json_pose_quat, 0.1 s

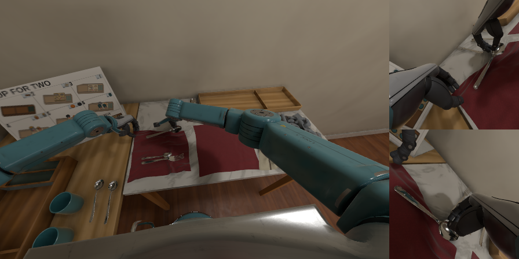R 573 46 865, -5 -1 -100, 98 18 -5, 0, tips 16 42 122, 22 56 124, 4 58 124. L 535 231 893, 0 -11 -99, -98 21 -3, 21, tips 15 -29 125, 21 -65 126, 4 -65 125. Base. Camera 127 -9 1402, 60 -8 -79, -13 -99 0
{"right": {"position": [0.573, 0.046, 0.865], "rotation": [0.015, -0.641, -0.767, 0.019], "gripper": 0.000, "thumb": [0.016, 0.042, 0.122], "index": [0.022, 0.056, 0.124], "middle": [0.004, 0.058, 0.124]}, "left": {"position": [0.535, 0.231, 0.893], "rotation": [0.031, 0.628, -0.777, 0.043], "gripper": 0.021, "thumb": [0.015, -0.029, 0.125], "index": [0.021, -0.065, 0.126], "middle": [0.004, -0.065, 0.125]}, "base": [0.000, 0.000, 0.000]}

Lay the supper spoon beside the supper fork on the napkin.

{"right": {"position": [0.574, 0.046, 0.864], "rotation": [0.030, -0.640, -0.767, 0.037], "thumb": [0.016, 0.042, 0.121], "index": [0.021, 0.056, 0.124], "middle": [0.004, 0.059, 0.124]}, "left": {"middle": [0.004, -0.064, 0.125]}}
